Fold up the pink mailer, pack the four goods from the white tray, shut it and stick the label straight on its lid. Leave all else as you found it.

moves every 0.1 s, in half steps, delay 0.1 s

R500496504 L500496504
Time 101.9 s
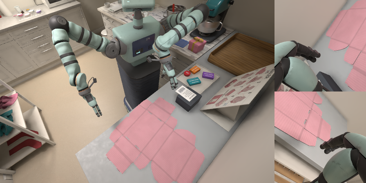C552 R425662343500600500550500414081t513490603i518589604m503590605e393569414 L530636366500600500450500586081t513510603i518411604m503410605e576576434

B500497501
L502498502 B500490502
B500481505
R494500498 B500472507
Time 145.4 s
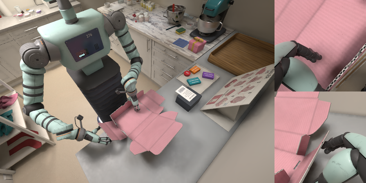C552 R441670309550569553570504429081t513490603i518590604m504589605e339646339 L475684361475593528444462574079t513506603i518417606m504412605e486655437

Ri501500500e506506503 Lm502497501
hold
hold
hold
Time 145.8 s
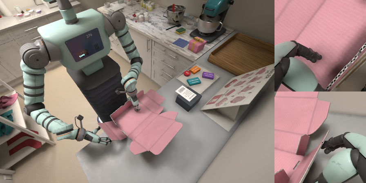C552 R441670309550569553570504428081t513490603i518589604m504589605e340647339 L475684361475593528444462574078t513505603i518417606m504412605e486655437

Lt498497500m501498501
Ri500499500
R508500500
hold
Lm501499501
hold
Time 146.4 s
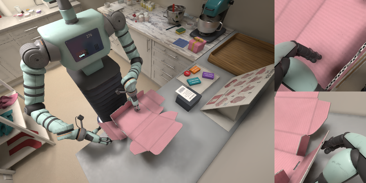C552 R441671309550569553570504428081t513490603i518588604m504589605e340647339 L475684361475592528444462574077t513504603i518416606m504412605e486655437

hold
Lt499499500
Lm501499502
Ri500498500 Lm501500502
Ri500497500 Lt500499501
Ri500496501
Ri500495502
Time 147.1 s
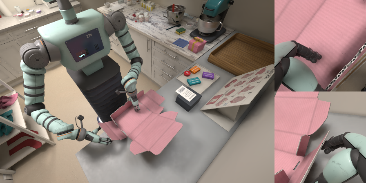C552 R441671309550569553570504428081t513490603i517587604m504589605e340647339 L475684361475592528444462574078t513505603i518416606m503413605e486655436

R506500497501498501500i500495502m500501501
R518506490508494506500i501495502
R531516480515490511500i501495501
R545524470519486515500
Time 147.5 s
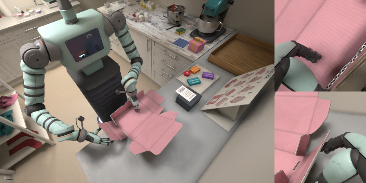C552 R443671308548568556571507430081t513489603i517582606m504590605e342646337 L475684361475593528444462574080t513507604i518416606m503413605e486655437

R556528463522484518500 Lm501501501
R557530459523482520500i500501500
R556530463522482518500i500505499
R554524476519478512500i500509498
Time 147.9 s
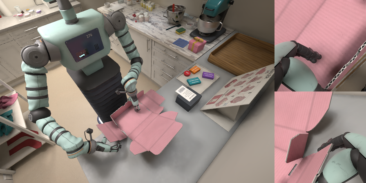C552 R453678301531562572577528442081t512489603i518579606m504590606e361641324 L475684361475593528444462574079t513506604i518416606m503413605e486655437

R551518491514474506500i500509498
R548510511507472502500
R541502525503470497500 Lm501500502
R534496531502470493500t502501501
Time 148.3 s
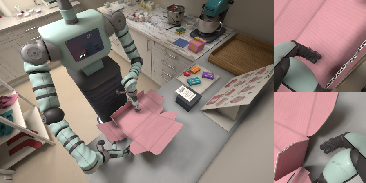C552 R463682299513554583585537463081t511489603i518589604m504590606e386633319 L476684361475592529444462574079t513506604i518415606m503414605e486655437

R521488535503476492500t503502501
R495476537504490496500
R474466540506506500500t503503501m500499499
R467472541508520503500
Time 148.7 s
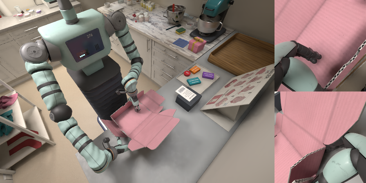C552 R467679306501551586592533479081t511489603i517589604m504590606e393631320 L476684361475592528444462574078t513506604i518415606m504415605e486655436

R473484538507528505500t503501501 Lm501498501
R487492531503532503500t503500500
R500496521501534501500t503499500i501498501 Lt500497500m501497501
R506494516504532507500m500500501
